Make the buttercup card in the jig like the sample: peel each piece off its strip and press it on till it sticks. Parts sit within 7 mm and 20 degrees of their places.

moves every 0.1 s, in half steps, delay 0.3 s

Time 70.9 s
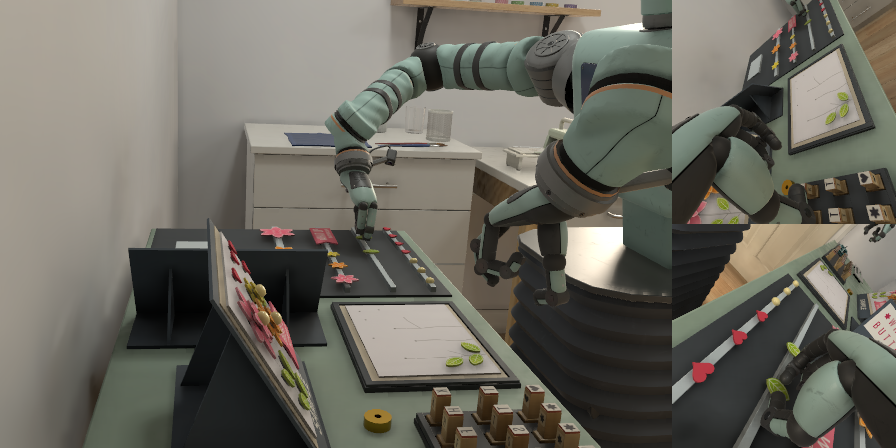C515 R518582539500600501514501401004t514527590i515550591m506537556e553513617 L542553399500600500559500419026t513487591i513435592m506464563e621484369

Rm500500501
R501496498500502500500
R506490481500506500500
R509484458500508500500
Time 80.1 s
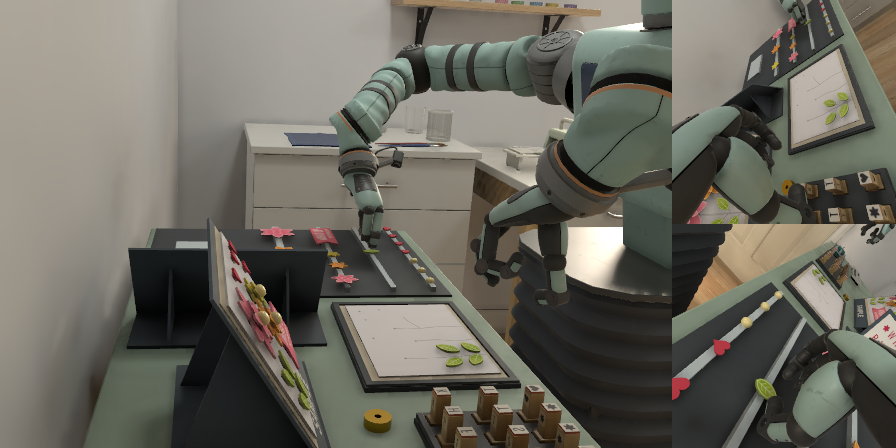C515 R520582524500600501514501401012t514522590i514557591m506537562e544515609 L542553399500600500559500419026t513487591i513435592m506464563e621484369

hold
hold
Rt500505500i500495500
hold
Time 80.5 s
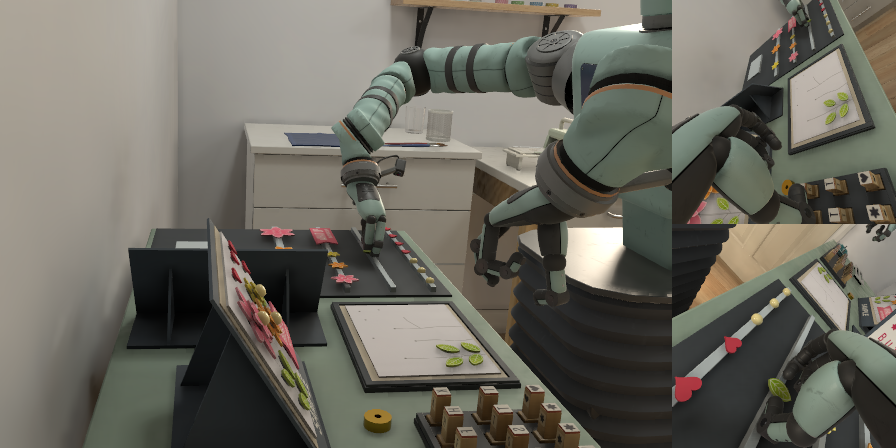C515 R521585524500600501514501401012t514522590i514557591m506537562e544516609 L542553399500600500559500419026t513487591i513435592m506464563e621484369

hold
Ri500497500
Rt500498500i500499500
Rt500500499i500498499m500500498
Ri500497499m500500497
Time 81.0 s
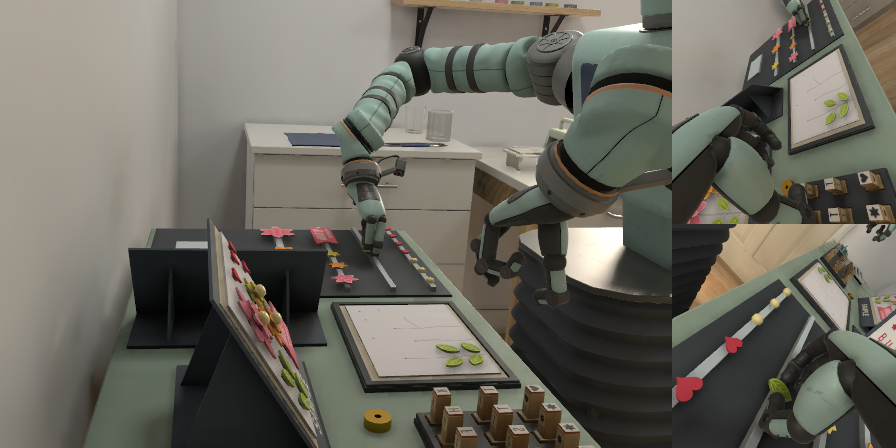C515 R521585524500600501514501401006t514526591i515552592m506537562e544516609 L542553399500600500559500419026t513487591i513435592m506464563e621484369

Rt501503499i501496499
Rm500500497
Rt500503499i500497499
Ri500496499m500500497
hold
